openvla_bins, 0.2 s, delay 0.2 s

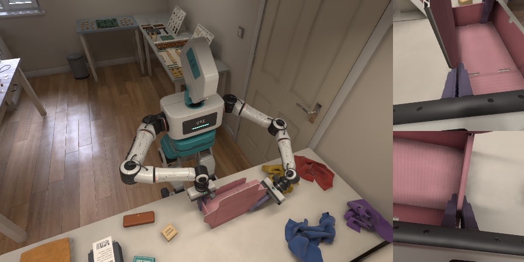R 28 393 1090, 3 79 61, -90 28 -32, 10. L 277 391 1075, -74 66 16, -43 -63 65, 3. Base. Camera 1054, 2 -72 -69

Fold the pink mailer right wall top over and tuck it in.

128 128 128 128 128 128 0 128 128 128 128 128 128 51 128 128 128
